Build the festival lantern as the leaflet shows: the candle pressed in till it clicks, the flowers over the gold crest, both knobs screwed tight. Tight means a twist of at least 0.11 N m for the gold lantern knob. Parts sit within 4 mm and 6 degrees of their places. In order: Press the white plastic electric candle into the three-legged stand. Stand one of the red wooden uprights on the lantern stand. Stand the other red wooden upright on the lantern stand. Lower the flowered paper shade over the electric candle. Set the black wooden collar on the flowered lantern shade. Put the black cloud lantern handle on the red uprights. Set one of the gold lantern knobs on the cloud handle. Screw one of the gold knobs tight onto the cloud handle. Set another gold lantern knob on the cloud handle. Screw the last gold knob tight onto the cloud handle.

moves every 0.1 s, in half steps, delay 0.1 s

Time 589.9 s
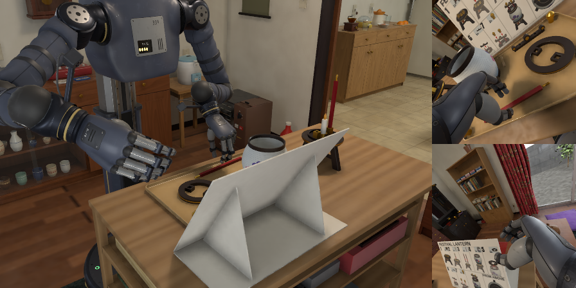C525 R476576402573548548556499417034t515523625i521571625m504571625r488572622l472574609e377574458 L503645534500600500433500574031t515476625i523430625m506430625r490460566l478461560e506618629

L500546502t500494500i500504500m500505500
L500528500t500495500i500504500m500505500
L500514500t500495500i500504500m500505500
Lt501495500i500504500m500505500
Lt501494500i500505500m500505500
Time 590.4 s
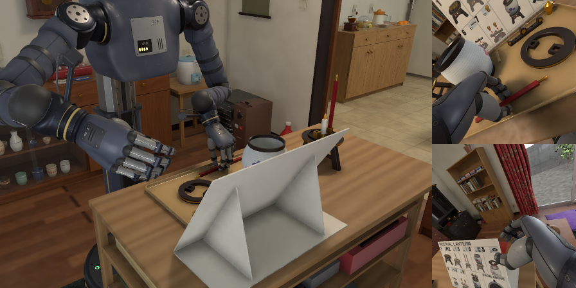C525 R475575402573548548556499417034t515523625i521571625m504571625r488572622l472574609e377574458 L502652534500600500433500574016t514469625i523437625m506439625r490460566l478461560e504618631

L502510500t501493499i500505500m500505500
Lt501492499i500505500m500505500
L502510500t501491499i500505500m500505500
L502500500i500505500m500503500
L504488500t501496499i500505500m500500499
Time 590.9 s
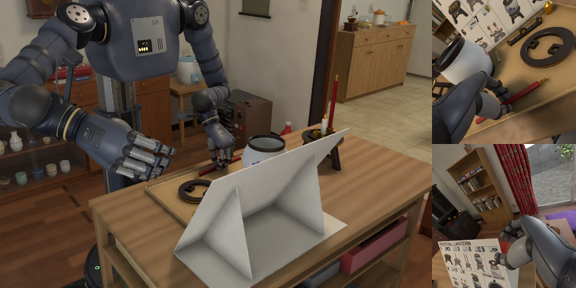C525 R475575402573548548556499417034t515523625i521571625m504571625r488572622l472574609e377574458 L502652534499600500433500574007t514467626i524444626m506444626r490460566l478461560e504618631

L502464498t501493498i500502499m500504498e511500487
L500446500t501488496i499504498m499507497r500500499l501500499e512500479
L498462500t502482494i498506497m499509496r500500497l501500497e508500483
L498488500t502481494i498507497m499509496
Li498508497r500500497
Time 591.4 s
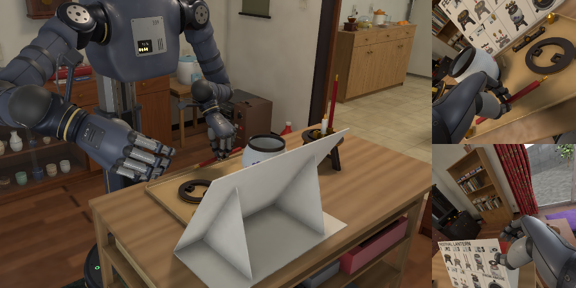C525 R475575402573548548556499417034t515523625i521571625m504571625r488572622l472574609e377574458 L502643534500600500433500574005t514465625i524444626m506445626r490460564l479461558e506618628

Lr500500497l501500497
L502498500
L500478500498498496500r500500497
L504454502493494493500r500499497l500500498
L523432508487488487500
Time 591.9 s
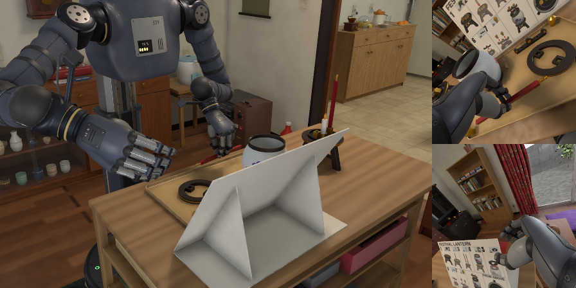C525 R476576402573548548556499417034t515523625i521571625m504571625r488572622l472574609e377574458 L503639534502600498432502574005t514464625i523444625m506445626r490460560l479461554e506618628

L548420513478480482500
L570426517472474483500r500499498l500499499
L585438521468468485500e522482534
L593448522463464488500e519478544
L595456522459464490500t501483494r499499499l500499499e509480549
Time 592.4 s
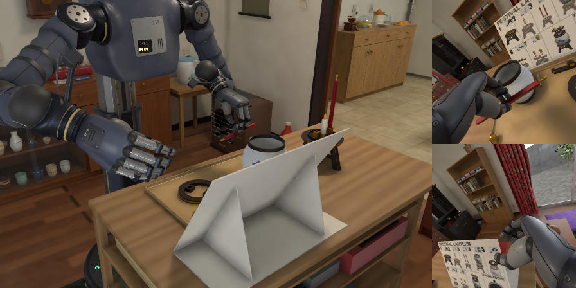C525 R476575402573548548556499417034t515523625i521571625m504571625r488572622l472574609e377574458 L521620537518596477419528552005t514464625i523444625m506445626r490459557l479460552e509616632

L593462522457464494500e499484546
L587468521453464497500e490490539
L581472520452466499500e483494532
L574474518452468499500e476500523
L570476517450470499500e471504515
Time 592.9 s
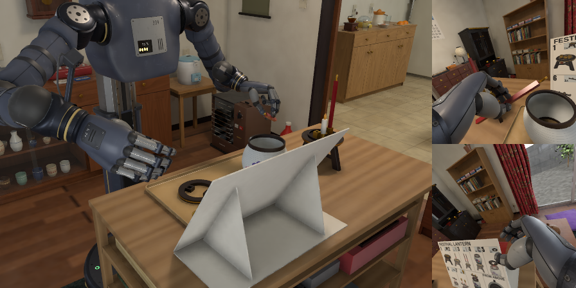C525 R476576402573548549556499417034t515523625i521571625m504571625r488572622l472574609e377574458 L545609542534578447410543507005t514464625i523444625m506444626r490458556l478459551e508612645

L568478517448472501500
L564478515446474504500
L562480514446478502500
L560484514446480502500e466518481
L558486514444480502500e467520473
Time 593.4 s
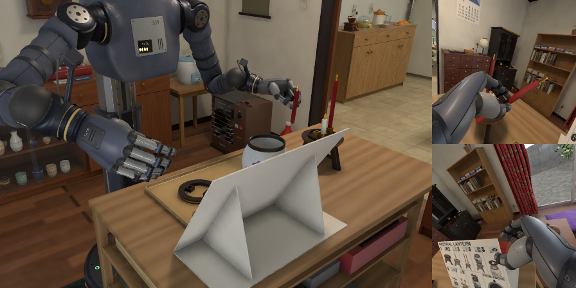C525 R476576402573548548556499417034t515523625i521571625m504571625r488572622l472574609e377574458 L564601545547547425412534466005t514464625i523444625m506444626r490458556l478459551e498615646

L556486512444482502500
L553490510444486502500
L547494509448488501500
L541498508456490503500
L533508507472494501500
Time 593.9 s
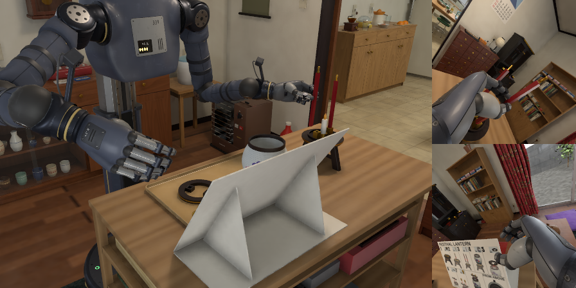C525 R476576402573548548556499417034t515523625i521571625m504571625r488572622l472574609e377574458 L579596548558508419418508443005t514464625i523444625m506444626r490458556l478459551e488621636

L525518505486498499500
L513514505
L504506502
hold
hold
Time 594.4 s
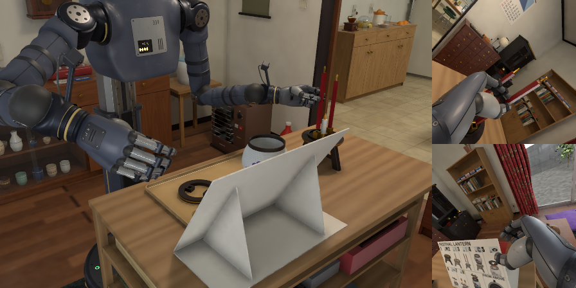C525 R476576402573548548556499417034t515523625i521571625m504571625r488572622l472574609e377574458 L583598549559500419419502441005t514464625i523444625m506444626r490458556l478459551e486623631

hold
hold
L498504500500494502500e503502492
L498504498500488502500e496506478
L498504496500486502500
L498506496498486502500
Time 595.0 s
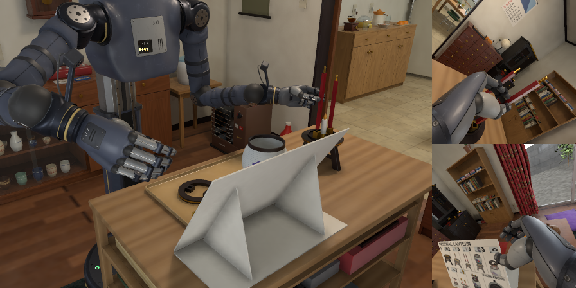C525 R476576402573548548556499417034t515523625i521571625m504571625r488572622l472574609e377574458 L583598549562500422422502438005t514464625i523444625m506444626r490458556l478459551e485623629

L498508498
L500508500
hold
L500504500
hold
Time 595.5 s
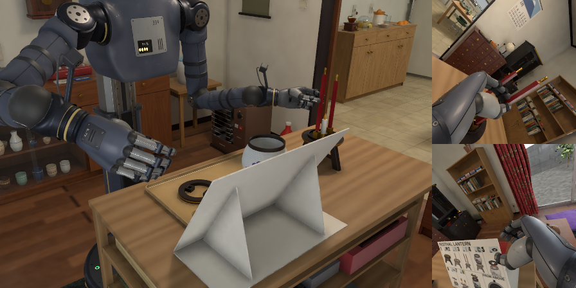C525 R476576402573548548556499417034t515523625i521571625m504571625r488572622l472574609e377574458 L583599549567500426426501433005t514464625i523444625m506444626r490458556l478459551e482624624

hold
L500504500m500510495r500499499l500499499
L500508500502500498500
L500510500
L498512500
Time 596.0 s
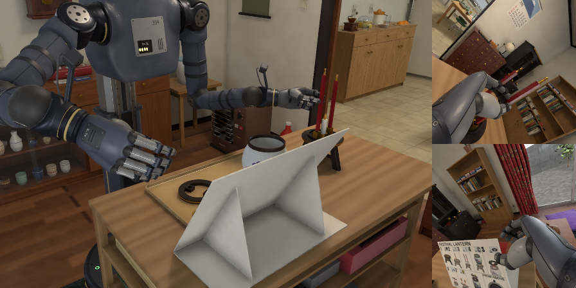C525 R476576402573548548556499417034t515523625i521571625m504571625r488572622l472574609e377574458 L583600548567500426426502433005t514464625i523444625m507445626r490457556l478458551e482624624

L498516500
L500522500
L502530500
L502536500
L502530500t498483494m498510495e498500504
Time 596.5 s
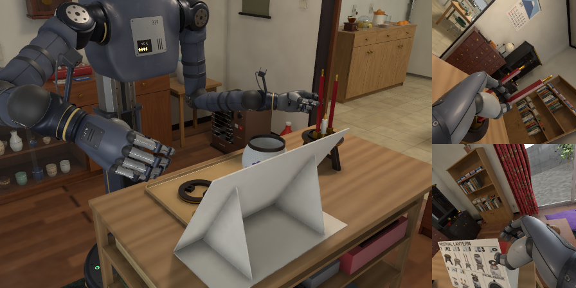C525 R475575402573548548556499417034t515523625i521571625m504571625r488572622l472574609e377574458 L583603548567500426426502433005t516465625i523445625m508445626r490457556l478458551e481624624

L502524502
L500516502
hold
hold
hold
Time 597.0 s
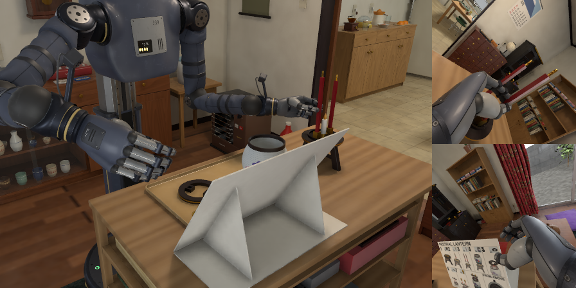C525 R476576402573548548556499417034t515523625i521571625m504571625r488572622l472574609e377574458 L583607549567500426426502433005t514465625i523445625m507445626r490457556l478458551e480624625

L500490500
L500480500
L500484500
hold
hold
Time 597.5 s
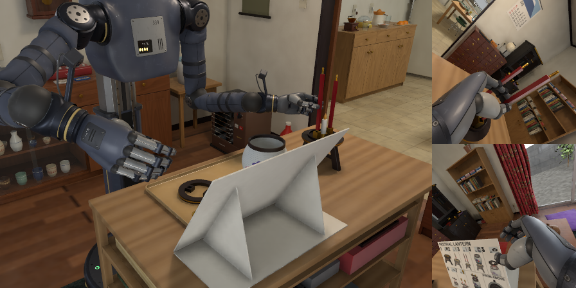C525 R476576402573548548556499417034t515523625i521571625m504571625r488572622l472574609e377574458 L583604549567500426426502433005t514465625i523445625m507445626r490457556l478458551e480624624

hold
L502502500498498504500
L504502498497498508500
L502504498499500506500
L500506500
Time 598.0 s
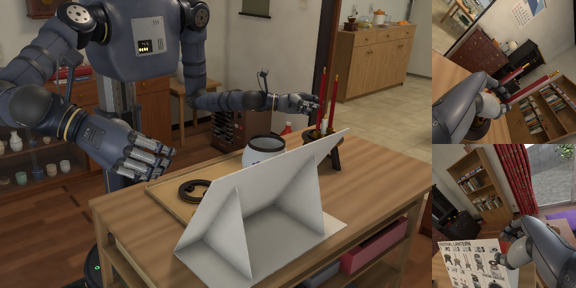C525 R476576402573548548556499417034t515523625i521571625m504571625r488572622l472574609e377574458 L583604548568502426426498432005t514465625i523445625m507445626r490457556l478458551e481624623

hold
L500504500
hold
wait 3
L500504500
L500508500
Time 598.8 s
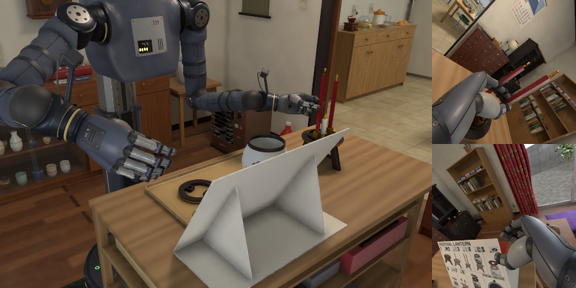C525 R476576402573548548556499417034t515523625i521571625m504571625r488572622l472574609e377574458 L583605548567502426426498433005t514465625i523445625m507445626r490457556l478458551e481624624

L498510500
L498512502
L500516502
L500522500
L500526500
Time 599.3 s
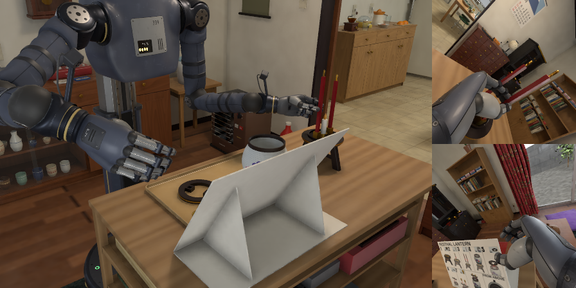C525 R476576402573548548556499417034t515523625i521571625m504571625r488572622l472574609e377574458 L583607548567502426426498433005t514465625i523445625m507445626r490457556l478458551e480624624

L500526500
L500522500e503498506
L500516500e505498508
L500510500e502500504
L500506500
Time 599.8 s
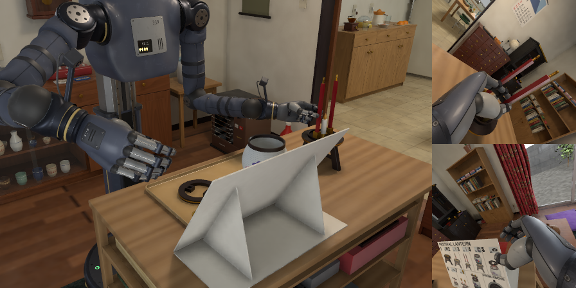C525 R476576402573548548556499417034t515523625i521571625m504571625r488572622l472574609e377574458 L583612548567502426426498433005t514465625i523445625m507445626r490457556l478458551e479624624

L500506500500500502500
hold
hold
L498504502t500488496i499505498m499508496
L496502504t500496499i500502499m500503499
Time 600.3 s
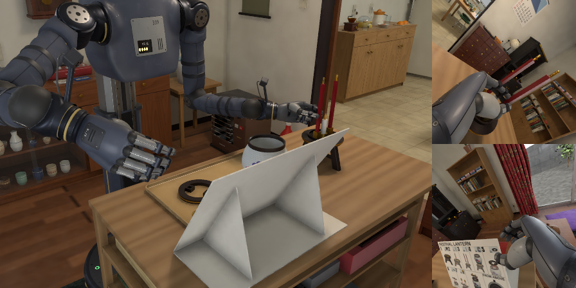C525 R475576402573548548556499417034t515523625i521571625m504571625r488572622l472574609e377574458 L583613548567502426426498433005t514465625i523445625m507445626r490457556l478458551e479624624

Lt500501500i500499500m500499500
L498502502t500502500i500498500m500498500
Lt500503500i500496500m500497500
Lt500504500i500495500m500496500
Lt500509499i500489500m500489499r500502504l501502504
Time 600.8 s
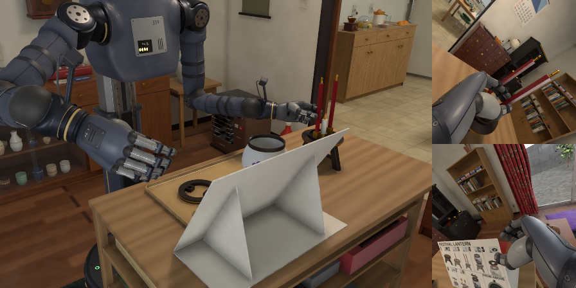C525 R476576402573548548556499417034t515523625i521571625m504571625r488572622l472574609e377574458 L583612549567503426426498433010t514468625i523443625m507442626r490457556l478458551e479624624

Lt500507499i500491500r500501504l500501503
Lt501504499i500494500r500502507l501502506
Lm499498500
Lr500500504l500500502
L494502505r500500502l500500502
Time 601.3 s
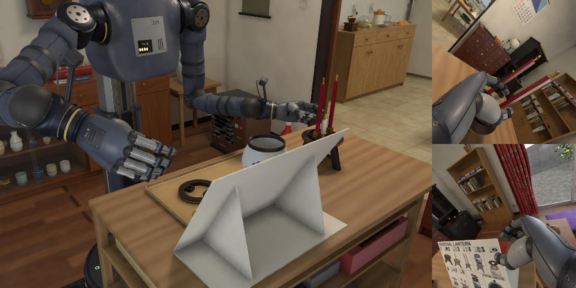C525 R476576402573548548556499417034t515523625i521571625m504571625r488572622l472574609e377574458 L583612549567503426426498433028t515475624i523432625m507432625r490459562l479461556e479624624

L476500519500502500500r500500502
L463498528506504503500r500500502e483490548
L466494520520512516500r500500502l501500501e524482574
L474492505533522529500l501500501e569474581
L477494490544530536500r500501501e602466572
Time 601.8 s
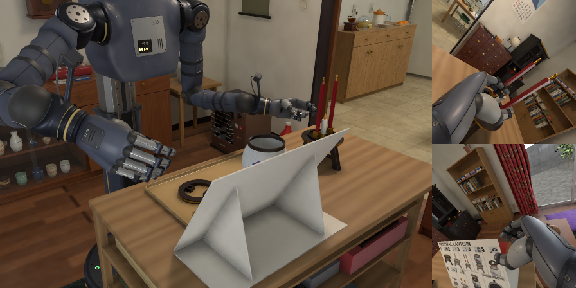C525 R475576402573548549556499417034t515523625i521571625m504571625r488572622l472574609e377574458 L576611553564511424424498436028t515475624i523432625m506432625r490459565l478461558e478622634

L476492478552534535500e624462549
L473490473558534534500e630462514
L471490469560532532500e628466476
L468490461562530532500e622472433
L467490455563526529500e616472401
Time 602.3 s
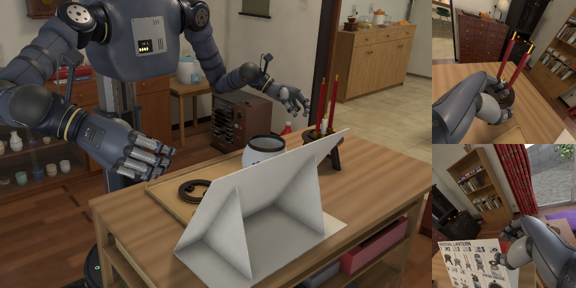C525 R476575402573548548556499417034t515523625i521571625m504571625r488572622l472574609e377574458 L568611548530563429409497459027t515475624i523432625m506432625r490460566l479461559e507613643

L474492463549514523500e589474406
L483496476530502513500
L488498483517498508500
L488496485515498506500
L483490468513502505500e556460458
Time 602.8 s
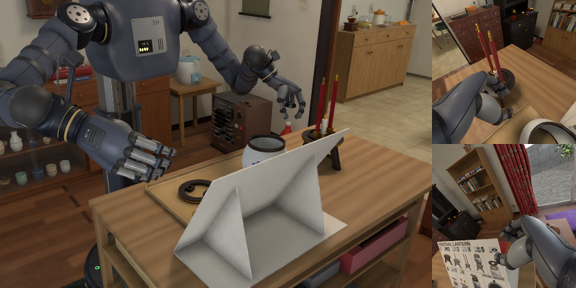C525 R476576402573548548556499417034t515523625i521571625m504571625r488572622l472574609e377574458 L561610541509589456406494467027t515475624i523432625m506432625r490460566l479461559e525609623

L480492464511504507500e611398484
L493504487515496508500e623364501
L496508500517492508500e589382489
L491502495517492508500e561404467
L484500484517486508500e555396448
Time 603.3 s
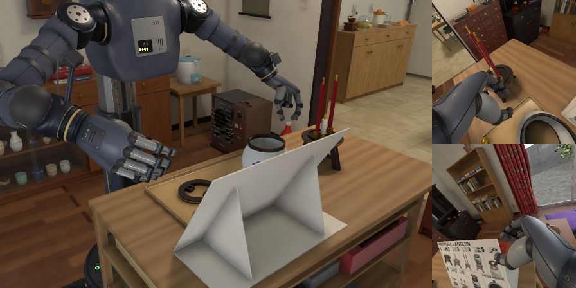C525 R476576402573548548556499417034t515523625i521571625m504571625r488572622l472574609e377574458 L557609536505595469407493465027t515475624i523432625m506432625r490460566l479461559e547586617

L484500478517480508500e547386433
L484502478517478506500e530398426
L484502480517478506500e514418426
L482502478519476506500e504428423
L479504474521466508500e493430410
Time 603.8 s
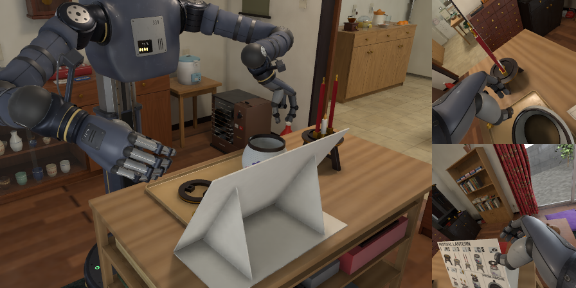C525 R476576402573548548556499417034t515523625i521571625m504571625r488572622l472574609e377574458 L552610531503599485415494448027t515475624i523432625m506432625r490460566l479461559e557561600

L479510472521460508500e485436411
L484520478515470504500e483458433
L489528487508484503500e488478463
L496520496
hold
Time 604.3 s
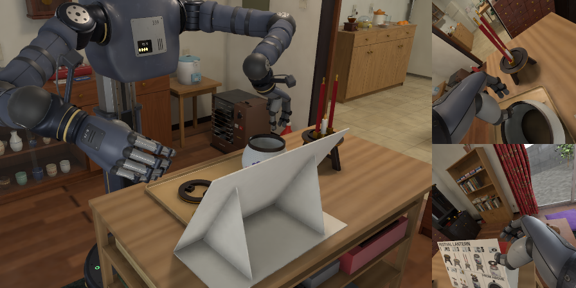C525 R475576401573548548556499417034t515523625i521571625m504571625r488572622l472574609e377574458 L548613526500600500432500426027t515475624i523432625m506432625r490460566l479461559e554549581

hold
hold
hold
hold
L500502500
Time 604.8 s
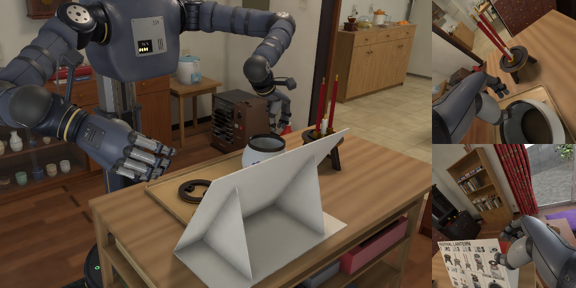C525 R476576402573548548556499417034t515523625i521571625m504571625r488572622l472574609e377574458 L548614526500600500432500426027t515475624i523432625m506432625r490460566l479461559e554549580

hold
hold
L498506498m500501500
L498524498t500495500i500504500m500505500e497494492
L500544500e495496486
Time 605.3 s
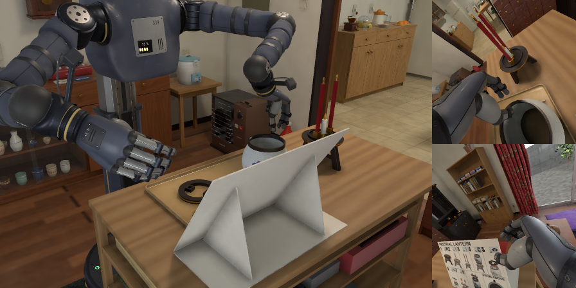C525 R476576402573548548556499417034t515523625i521571625m504571625r488572622l472574609e377574458 L547614526500600500432500426027t515475624i523432625m506432625r490460566l479461559e553549580

L502540502i500505500m500505500e497494492
L502528502t500496500i500505500m500505500e497494492
L500514500t500496500i500505500m500505500e500490498
Li500505500m500505500
Lt500496500i500505500m500505500
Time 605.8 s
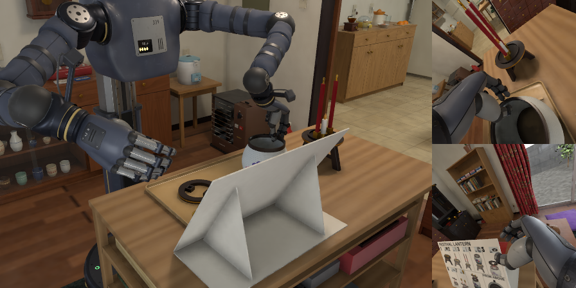C525 R476576402573548548556499417034t515523625i521571625m504571625r488572622l472574609e377574458 L548622526500600500432500426013t515468624i523439625m506440625r490460566l479461559e552548578

Lt500496500i500505500m500505500
Lt500496500i500505500m500505500
Lt499496500i500505500m500505500
Lt499496500i500505500
R498502498 L498502498t500499500i500501500m500501500
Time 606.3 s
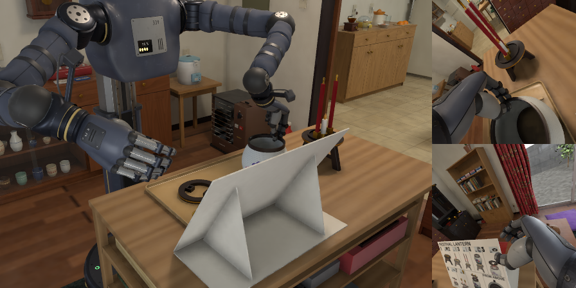C525 R476576402573548548556499417034t515523625i521571625m504571625r488572622l472574609e377574458 L548622526500600500432500426001t515463624i524446626m506447626r490460566l479461559e553548578

L498498498t501492497i499504498m500504497r500500499
L500492500t502485494i498507497m500507496r500500497l500500497e500480496
L500482500t502480492i498509496m499509495e502468502
L500472500r500500497e502464500
L500464500i497510496m499509495r500500497l501499498e500452502
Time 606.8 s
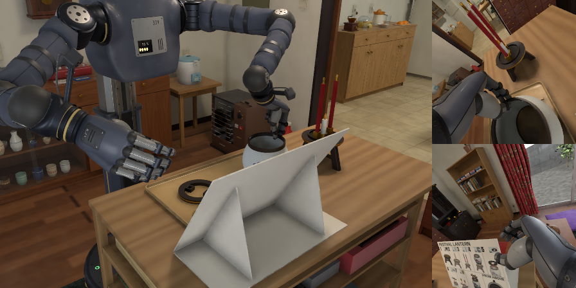C525 R475576401573548548556499417034t515523625i521571625m504571625r488572622l472574609e377574458 L547620526500600500432500426000t516461624i524448625m506448625r490460564l479460557e552545577

L500458500t502481492i497509496r500500497l501499498e498444500
L498472500r500500497l501499498e498462500
Lr500500497l500500498
hold
Lr500499497l500500498
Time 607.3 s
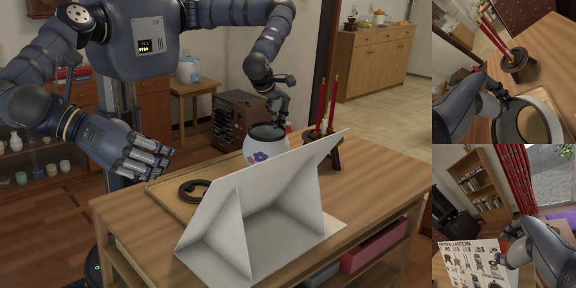C525 R475575402573548548556499417034t515523625i521571625m504571625r488572622l472574609e377574458 L547612526500600500432500426000t515461624i523448625m506449625r490460560l479459554e552536577

hold
hold
L500502502r500499499l500499499
hold
hold
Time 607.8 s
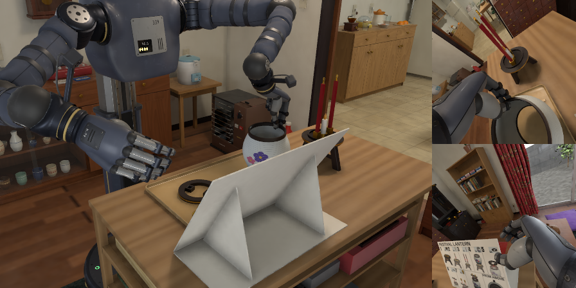C525 R475576402573548548556499417034t515523625i521571625m504571625r488572622l472574609e377574458 L547612526500600500432500426000t515461624i523448625m506449625r490459557l479459552e552537577

Lr499499499
hold
hold
L500480500500506500500
L500456500500516500500e499450512
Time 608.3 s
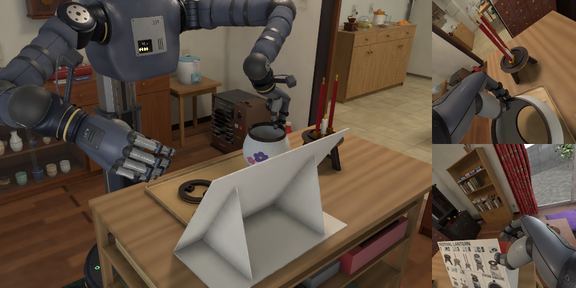C525 R475576402573548548556499417034t515523625i521571625m504571625r488572622l472574609e377574458 L547612526500600500432500427000t515461624i523448625m506449625r490458556l478458551e552537577

L500436500498530500500e498426522
L498422502498542502500e500426534
L500416502498548502500e503436548
L500414500498550500500e501442552
L500416500498550500500e500446554
